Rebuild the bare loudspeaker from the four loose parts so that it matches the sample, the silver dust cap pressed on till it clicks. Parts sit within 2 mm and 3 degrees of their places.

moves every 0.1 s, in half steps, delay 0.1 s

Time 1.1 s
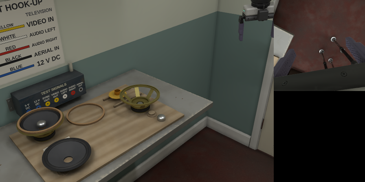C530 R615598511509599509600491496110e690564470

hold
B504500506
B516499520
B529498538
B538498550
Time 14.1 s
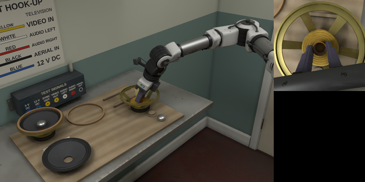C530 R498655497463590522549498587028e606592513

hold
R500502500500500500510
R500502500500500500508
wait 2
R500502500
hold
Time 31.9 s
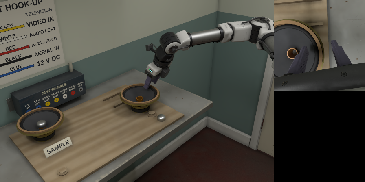C530 R510646512467590528563499578050e619591513

hold
R500498502500500500460
R500498502500500500460
R500498500500500500460
hold
R500500500500500500464
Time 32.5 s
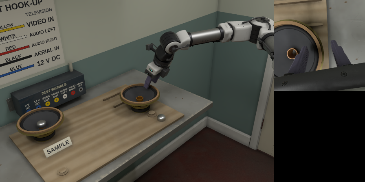C530 R510646513467590528563499578049e619591513

R500500500
hold
hold
hold
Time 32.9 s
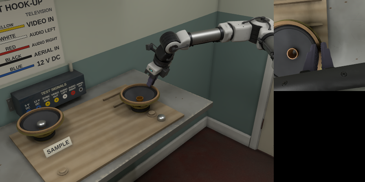C530 R510646513467590528563499578006e619590513

hold
R498500500
hold
R498500500
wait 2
R500500500500500500540
R500500502500500500540
R500500502500500500540
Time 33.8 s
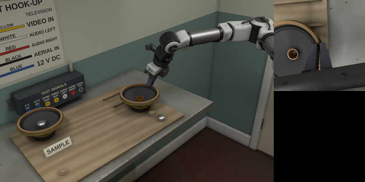C530 R509646513467590528563499578005e618590513

R500500500500500500540
R500500500500500500538
hold
hold
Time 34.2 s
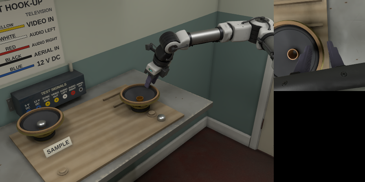C530 R509646513467590528563499578041e618590513

hold
hold
hold
R501476490500498500500
R505452475500496500500
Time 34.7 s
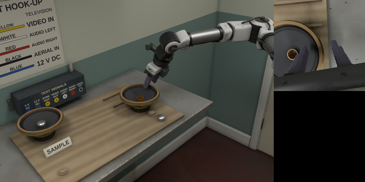C530 R510646513467590528563499578050e618590513

R512446446498494498500
R517456420498490498500
R519472401498488498500
R520492397498488496500
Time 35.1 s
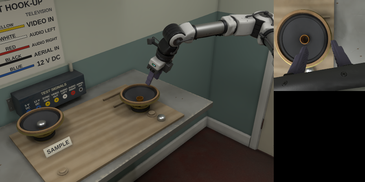C530 R512636502466590525559500581050e619585512

R519518401498488496500
R518542409498486496500
R514564432498488496500
R509576455498490498500
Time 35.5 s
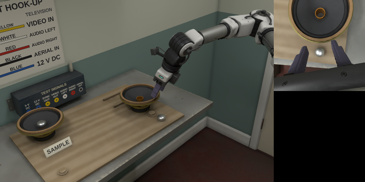C530 R516641480466592521550499586050e616584512

R505572477498492498500
R503556492
R502530496498498500500
hold
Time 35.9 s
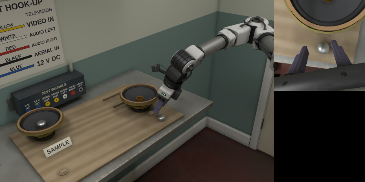C530 R517654475466592518546500589050e614590513

hold
hold
R503520506
R507542509
R507548507
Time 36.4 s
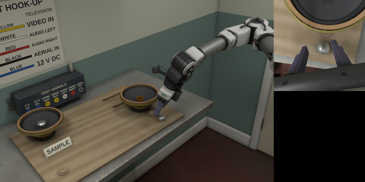C530 R518656476466592518546500589050e614592513

R502538502
R500522500
hold
hold
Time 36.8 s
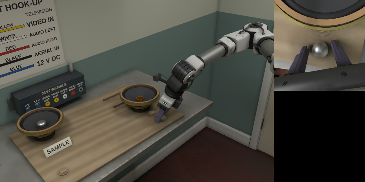C530 R518664476466592518546500589050e615596514

hold
R500500500500500500477
hold
hold
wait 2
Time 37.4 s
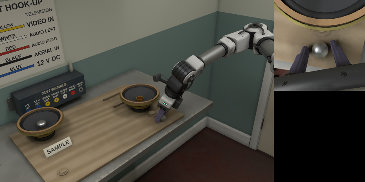C530 R518664476465592518546500589040e615596514

hold
hold
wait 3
R500470500
R500438500
